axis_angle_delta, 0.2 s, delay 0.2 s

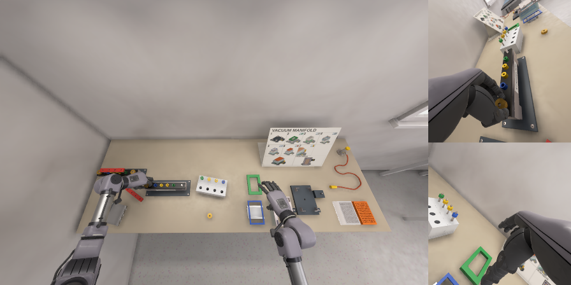R 324 -255 208, 33 9 -94, 91 25 34, 96, tips 15 -12 123, 26 105 124, 5 106 125, -16 106 122, -40 102 103. L 397 398 105, 0 1 -100, -48 88 1, 19, tips 16 -29 124, 22 -62 125, 5 -64 125, -12 -43 56, -28 -40 51. Base. Head 0 62. Camera 224 0 967, 47 0 -88, 0 -100 0

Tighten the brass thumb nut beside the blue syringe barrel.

right position: 0.1 0.0 0.0; rotation: 0.03 -1.00 -0.09 0.1; thumb: 0.0 0.0 0.0
left position: 0.3 0.1 0.1; rotation: -0.01 0.01 -1.00 53.2; gripper: 0.4; thumb: -0.1 -1.9 -0.6; index: -0.1 0.9 -0.3; middle: 0.0 0.8 -0.3; ring: 0.0 0.0 0.0; little: 0.0 0.0 0.0
base: 0.0 0.0 0.0
